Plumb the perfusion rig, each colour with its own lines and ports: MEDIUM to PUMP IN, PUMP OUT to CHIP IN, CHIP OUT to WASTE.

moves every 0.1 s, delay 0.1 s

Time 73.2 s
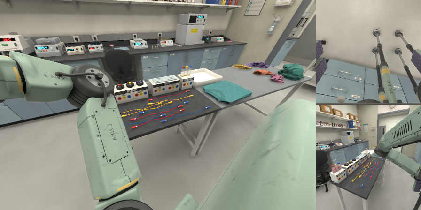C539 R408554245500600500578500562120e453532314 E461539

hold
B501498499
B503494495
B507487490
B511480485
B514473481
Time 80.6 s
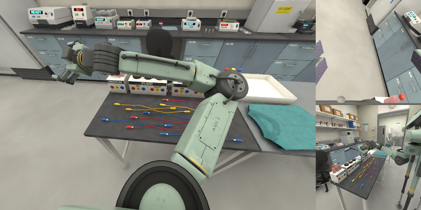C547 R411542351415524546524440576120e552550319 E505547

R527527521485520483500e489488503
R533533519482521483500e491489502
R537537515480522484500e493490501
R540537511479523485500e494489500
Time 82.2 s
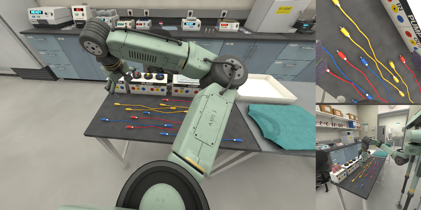C547 R459574357503592539565469569120e544539319 E505547

hold
hold
hold
R497504501498497500460
R494510503496494500460
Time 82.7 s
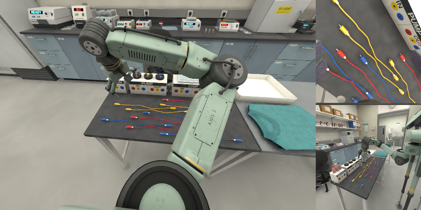C547 R459574357504592539565469569120e544538319 E505547

R488519506494489500460
R484526508492487500460
R479531511491485500460
R476532513491485499460
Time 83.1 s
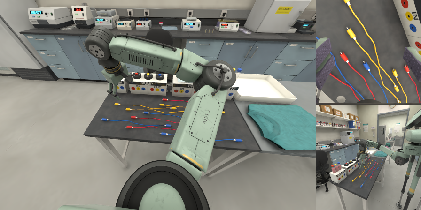C547 R454582359499596530554476581098e542544323 E505547

R475532513491485499460e478518516
R475532512491486499460
R475532512491486498460
R476532512491486497460
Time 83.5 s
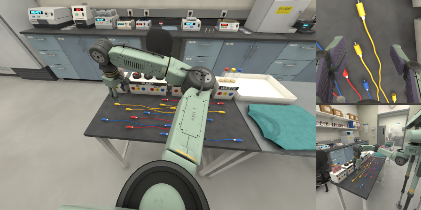C547 R444596365496599516535487593061e533552330 E505547

R480531511492486497467
R485528508493487497500
R490521505494489498500
R493514503495492498500
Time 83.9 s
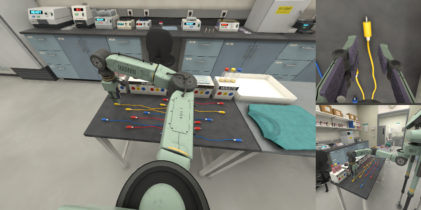C547 R436608369499600503516497599025e522561336 E505547

R497506502498496499500
hold
hold
hold
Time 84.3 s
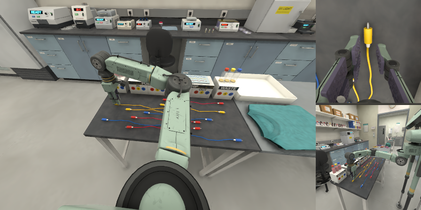C547 R435610369500600500510500599024e518563337 E505547

R500508500e501501500
R500515500500499500500e502504500
R500517500
R500512499
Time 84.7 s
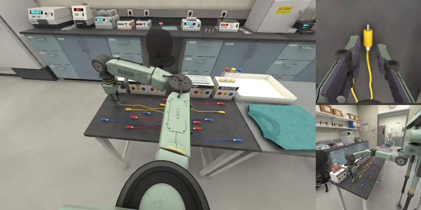C547 R435614369500600500510500600024e518564337 E505547

R500508499
R500506500
R500505500
R500504500
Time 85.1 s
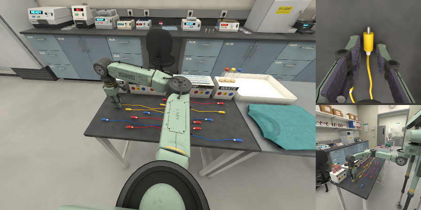C547 R435618369500600500510500600024e519566337 E505547

hold
hold
R500501500500500500476
hold
hold
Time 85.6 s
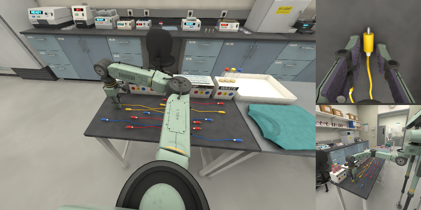C547 R435618369500600500510500600024e519566337 E505547

hold
hold
hold
hold
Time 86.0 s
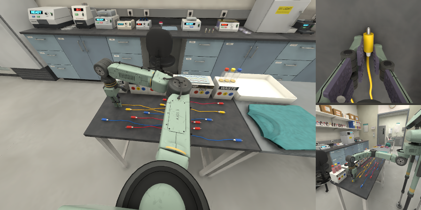C547 R435618369500600500510500600013e519566337 E505547

hold
hold
hold
R500495500500503500500
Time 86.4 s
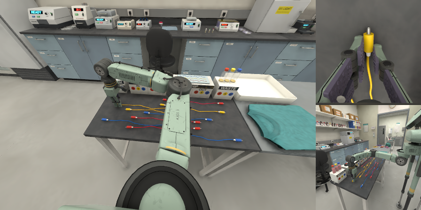C547 R435619369500600500510500600012e519567337 E505547

R499488501500508500500
R498478503500514500500
R498473504500518500500e495482499
R497472506500520500500
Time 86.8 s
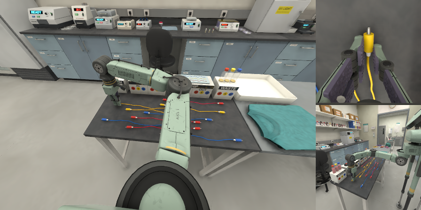C547 R434614370500600500520500598012e518564337 E505547

R495475508500520500500
R494481510500521500500
R494487510500521500500
R494494510500520500500
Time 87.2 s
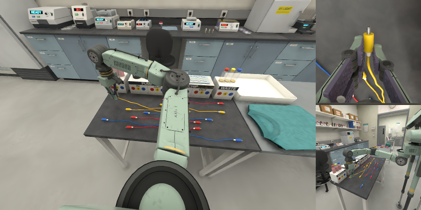C547 R433604373500600500547500588012e514558337 E505547

R493498510500520500500
R493500510501520500500e489496501
R494500510501521500500e491494500
R495499510500521500500
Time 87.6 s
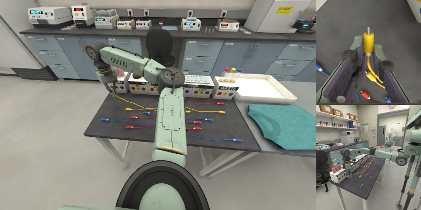C547 R430602377500600500571500571012e510557337 E505547

R495500510500520500500
R495501511500520500500
R495501511500520500500
R496500511500520500500
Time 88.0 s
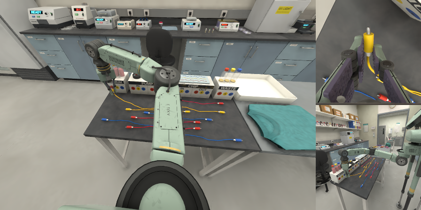C547 R428602381500600500588500547012e505556337 E505547

R496500511501520500500e490496500
R496501511501520500500
R497502510501520500500
R498508509500520500500
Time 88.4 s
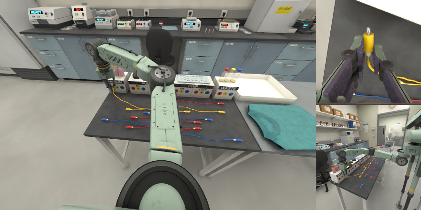C547 R426602386500600500598500520012e501555337 E505547

R499513508500519500500
R500513505500514500500
R500510503500509500500
hold
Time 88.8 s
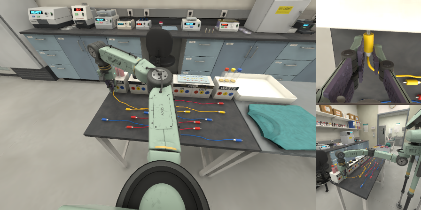C547 R426606389500600500600500494012e499558338 E505547

hold
R500500500
hold
hold
R500500504
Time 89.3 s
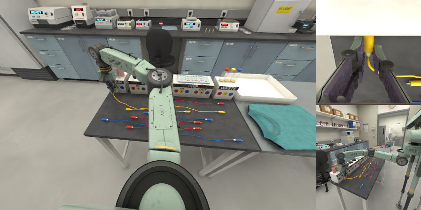C547 R426608389500600500600500491012e499558338 E505547

R501500507
R501500509501500500500
R501500509502500500500
R501500510e497496499
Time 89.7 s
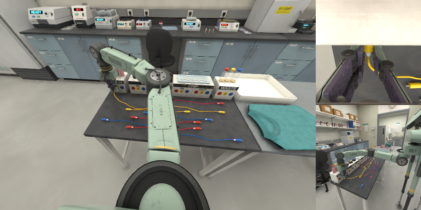C547 R426608391500600500600500491012e498559338 E505547

R502500513503500500500
R502500515504500500500
R501500515
hold
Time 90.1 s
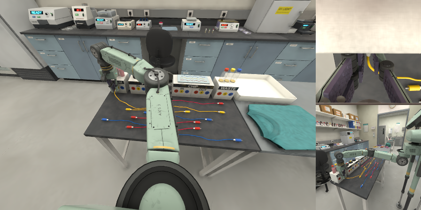C547 R426608394501600501600499491012e496558338 E505547

R501500511
hold
hold
R501500507503501501500
R500500504502501501500
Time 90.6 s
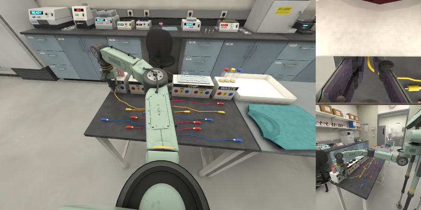C547 R426608394501600500600499491011e495558338 E505547

R500500501501501501500
R500500499
R500500498
R500500498500500500500
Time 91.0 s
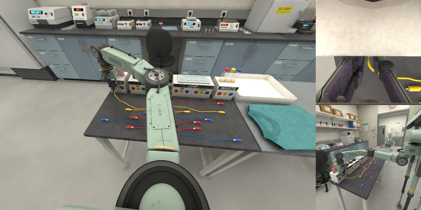C547 R426608393500600501600500490011e497558338 E505547

hold
hold
R500500498499500500512
hold
hold
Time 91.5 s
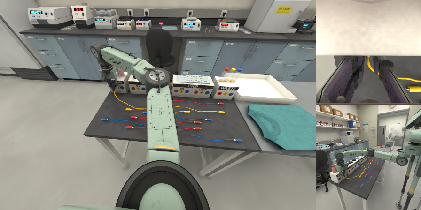C547 R426608393500600501600500490012e497558338 E505547

hold
hold
hold
hold
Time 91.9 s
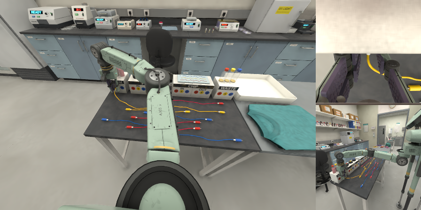C547 R426608393500600500600500490024e497558338 E505547

hold
R501494500500504500500
R502489498500508500500
R506485493500513500500
R512486488500517500500
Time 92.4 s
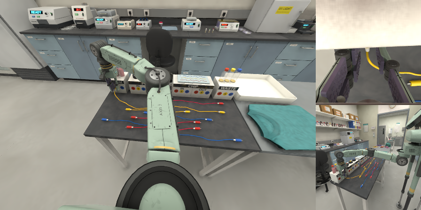C547 R427605392500600500599500483024e497557338 E505547

R521490484500520500500e530490497
R527496481500520500500e537492496
R531499481499519500500e540495494
R534500481499519500500e540497493
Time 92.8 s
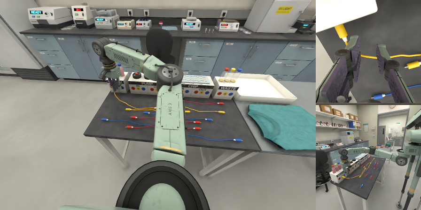C547 R435602385500600501590500457024e509554337 E505547

R536500482499520500500e540497491
R536500482499520500500e539497489
R536500483499520500500e538496487
R536500484499519500500
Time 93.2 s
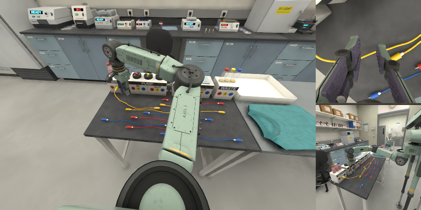C547 R450602378500600501575501434024e525552333 E505547

R536500485499519500500
R536500485500519500500
R536500485500519499500
R536500485499519499500e531495480
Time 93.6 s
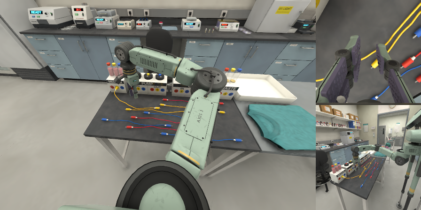C547 R465602371500600501554501416024e541551326 E505547

R537500485499520500500e531493477
R536500486499519500500
R536500486499519500500
R534500487499519500500
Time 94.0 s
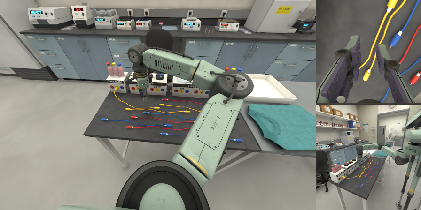C547 R480601365500600501528500404024e554549317 E505547

R529500489500519500500
R523500491500519500500e516493481
R516500494499515499500e510493487
R510500496499511499500
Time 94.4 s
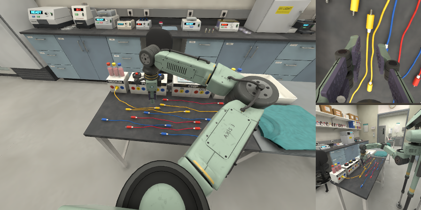C547 R491602361500600501502501400024e563548308 E505547

R504500499500506500500
R501500500500502500500
hold
hold
R501506501500500500493
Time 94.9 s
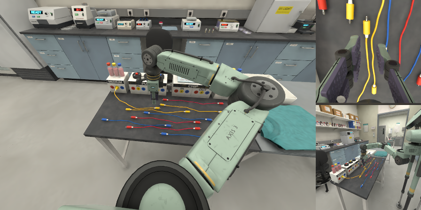C547 R493602360500600500494500400024e565547306 E505547

R502514501
R503525501
R503532502
R501531501
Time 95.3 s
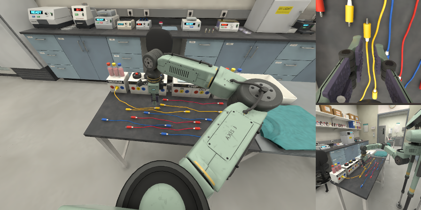C547 R494607361500600500494500400017e566550306 E505547

R500523500e501507501
R500514500e501503500
R501505500
R500502500
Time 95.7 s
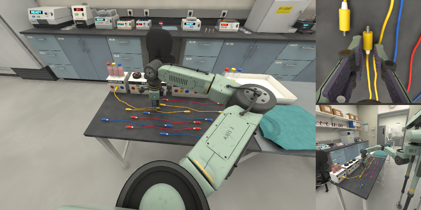C547 R494617361500600500494500400017e566554307 E505547

hold
hold
R500500500500500500483
hold
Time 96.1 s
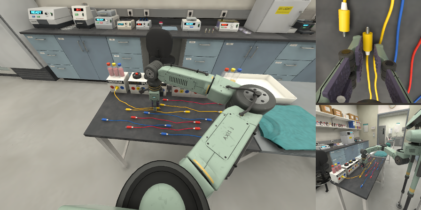C547 R494618361500600500494500400017e567555307 E505547

hold
hold
hold
hold
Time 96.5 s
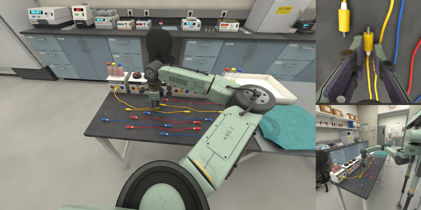C547 R494618361500600500494500400013e567555307 E505547

hold
hold
hold
hold
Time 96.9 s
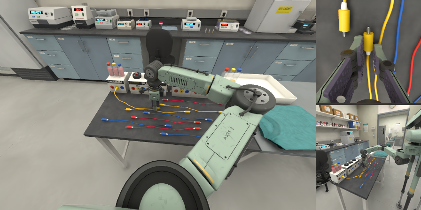C547 R494618361500600500494500400012e567555307 E505547

R500494501500496500500
R499487501500492500500
R496478503500486500500
R493473504500483500500
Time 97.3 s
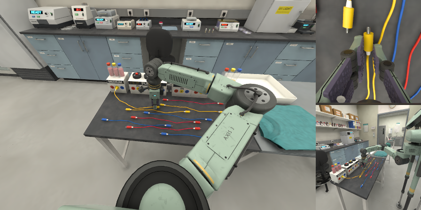C547 R494614361500600500502500400012e566554307 E505547

R489473507500481500500
R486478509500480500500
R483485511500480500500
R482491511500480500500e483497515
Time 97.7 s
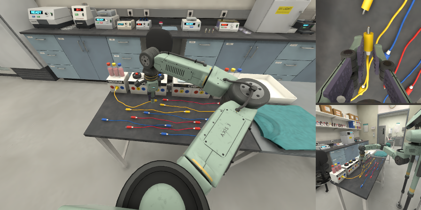C547 R489604364500600500529500404012e562552310 E505547

R482496511500481500500e484499514
R482499511500480500500e484501514
R483500512500480500500
R483500512501480500500
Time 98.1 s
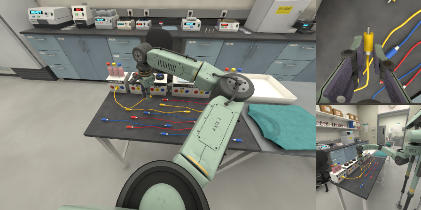C547 R481602369500600500555500417012e556551317 E505547

R483500512501481500500
R482500512500481500500
R482501512500480500500
R483501513500480500500
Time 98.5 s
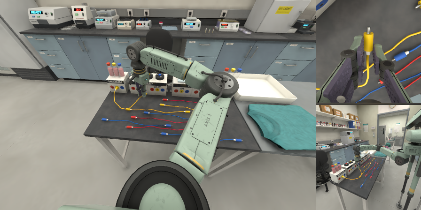C547 R474602374500600500576500435012e548553322 E505547

R484500513501480500500e482501511
R484500514501481500500e482500510
R485500514501481500500e483501509
R486502514500480500500e483503509
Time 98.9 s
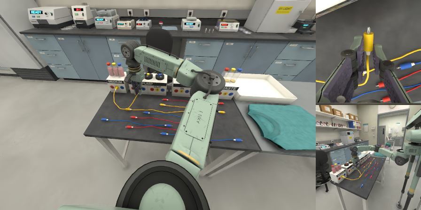C547 R468602380500600500591500459012e541554327 E505547

R489506513500480500500
R493511511500482500500
R497511508501487501500
R498508505501492501500
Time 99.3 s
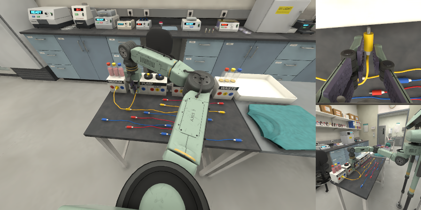C547 R464605385500600500599500485012e535557331 E505547

R499504503500496500500
hold
hold
hold
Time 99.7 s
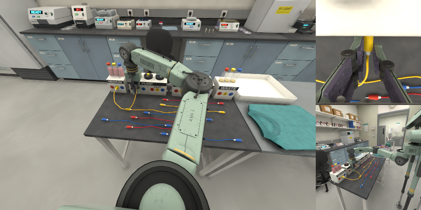C547 R463607386500600500600500491012e534558331 E505547

R501499503
R501500507
R501500509501500500500
R501500509
R501499510502500500500
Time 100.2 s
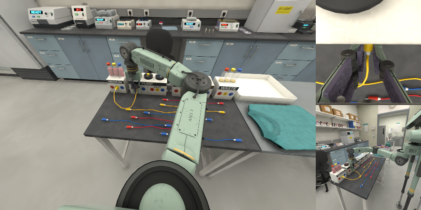C547 R463607388500600500600500491012e533559332 E505547

R502500513504500500500
R501500514
R501500515
R501500514504501500500
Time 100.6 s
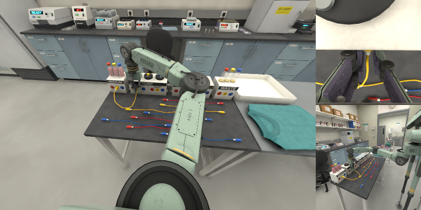C547 R464607390501600500600499491012e532559333 E505547

hold
hold
R501500507503501501500
R500500504502501501500e503496498
R500500501501501501500
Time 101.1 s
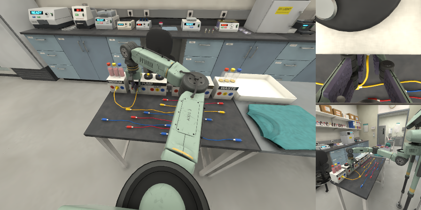C547 R464607390501600500600499491012e531559333 E505547

R500500499
R500500498
hold
hold
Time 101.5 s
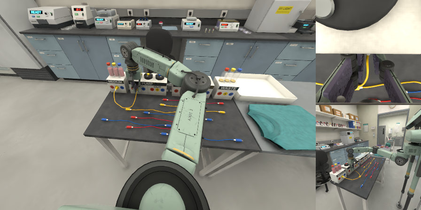C547 R464607390500600501600500491012e533558332 E505547

R500500498499500500511
hold
hold
hold
